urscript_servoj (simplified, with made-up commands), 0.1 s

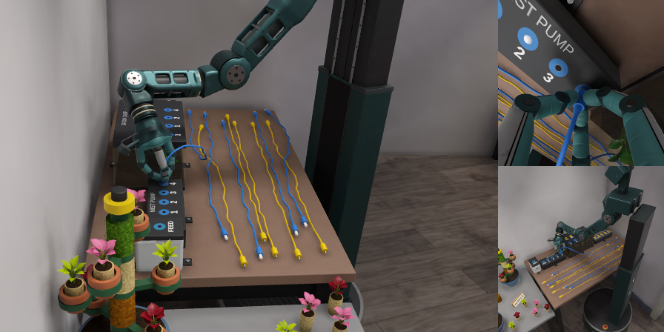R joints 4 35 57 48 -101 102, 516 67 858, -23 14 -96, -9 -99 -12, 7, tips 0 -12 150, 10 6 150, -10 6 150. Torso joints 722. Base. Camera 954 1228 1529, -46 -77 -45, -88 47 8
servoj([0.0700, 0.6101, 0.9930, 0.8398, -1.7648, 1.7755])
rq_move(242)
set_thumb([0.000, -0.012, 0.150])
set_index([0.010, 0.006, 0.150])
set_middle([-0.010, 0.006, 0.150])
set_torso([0.722])
set_base([0.000, 0.000, 0.0000])

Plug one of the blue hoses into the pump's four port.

servoj([0.0658, 0.6160, 0.9193, 0.8271, -1.7216, 1.7327])
rq_move(206)
set_thumb([0.001, 0.015, 0.132])
set_index([-0.023, -0.013, 0.121])
set_middle([0.023, -0.013, 0.120])
set_torso([0.721])
set_base([0.000, 0.000, 0.0004])
